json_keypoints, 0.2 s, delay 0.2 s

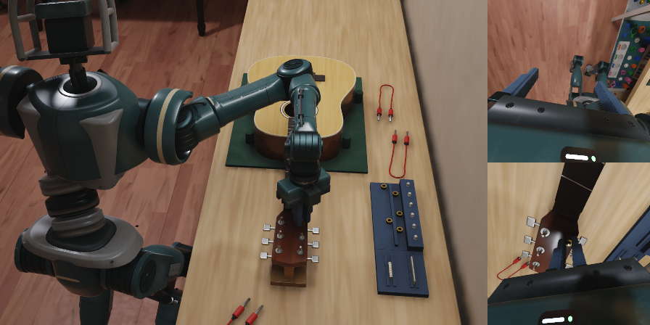R -45 -548 112, 0 0 -100, 71 -70 0, 12. L 308 281 344, 0 0 -100, 0 -100 0, 110. Base. Camera -1027 -720 1119, 73 23 -65, 28 -96 -2
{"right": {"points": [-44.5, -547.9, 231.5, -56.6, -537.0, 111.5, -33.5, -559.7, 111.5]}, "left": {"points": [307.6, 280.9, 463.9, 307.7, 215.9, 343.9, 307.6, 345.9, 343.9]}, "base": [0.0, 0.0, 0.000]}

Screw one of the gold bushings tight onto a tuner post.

{"right": {"points": [-44.3, -547.9, 231.7, -61.7, -531.7, 111.8, -28.0, -565.0, 111.7]}, "base": [0.0, -0.2, 0.000]}
